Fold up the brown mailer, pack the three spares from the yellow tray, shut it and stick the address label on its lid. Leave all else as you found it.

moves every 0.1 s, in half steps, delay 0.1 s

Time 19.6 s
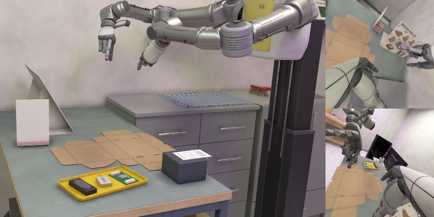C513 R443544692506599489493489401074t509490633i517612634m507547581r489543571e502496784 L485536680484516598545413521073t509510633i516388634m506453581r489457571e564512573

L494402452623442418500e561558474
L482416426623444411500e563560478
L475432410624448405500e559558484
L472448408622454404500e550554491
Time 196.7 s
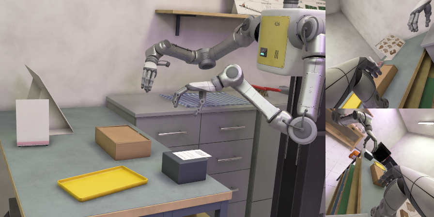C513 R486584735484594471501470405069t512508634i525594635m506594635r489594631e564550817 L529586644463593502593537492069t512492634i525407635m507406635r489406632e638594610

hold
hold
hold
hold
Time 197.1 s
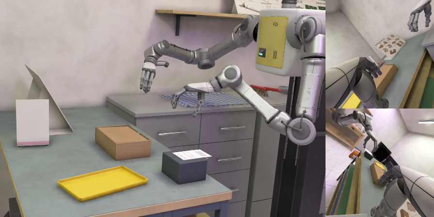C513 R485584734485594471500471404069t512508634i525594635m506594635r489594631e564550817 L528587643464593502593536492069t512492634i525407635m507406635r489406632e638595610

R504498498
L500500496
hold
hold
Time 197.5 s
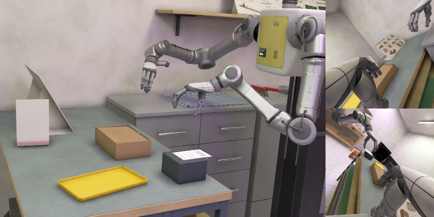C513 R485584734485594471500471404069t512508634i525594635m506594635r489594631e564550817 L528587643464593502593536492069t512492634i525407635m507406635r489406632e638595610

hold
Lt499503501i498496501m499507498r500502500
Lt499508501i496491501m498528487r499519494
Lt498511501i494485500m499541467r499545473
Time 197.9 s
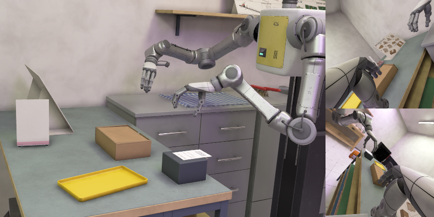C513 R486584734484594471501471404069t512508634i525594635m506594635r489594631e565550817 L528586644464593502593537492070t511493634i524404636m506410634r489407631e638595610

Lt498511500i493486498m501537454r500546453
Lt498511499m501519464r499529453
Lr500507469
Lm501502492r501501485
